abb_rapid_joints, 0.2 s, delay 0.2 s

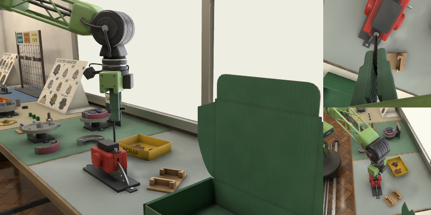R joints 5 47 62 0 73 -5, 1036 -92 170, -2 0 -100, 2 100 0, 4. Torso joints 538. Base. Camera 1285 -922 395, -15 97 -21, 99 15 -2
MoveAbsJ [5.4,46.9,61.8,0.1,72.6,-4.5], vmax, fine, tool0;
g_MoveTo 4.3;
Set_torso [538.4];
Set_base [0.0,0.0,0.0];

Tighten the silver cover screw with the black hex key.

MoveAbsJ [5.0,46.7,62.4,-0.8,72.1,-41.6], vmax, fine, tool0;
g_MoveTo 0.0;
Set_base [0.0,-0.1,0.0];
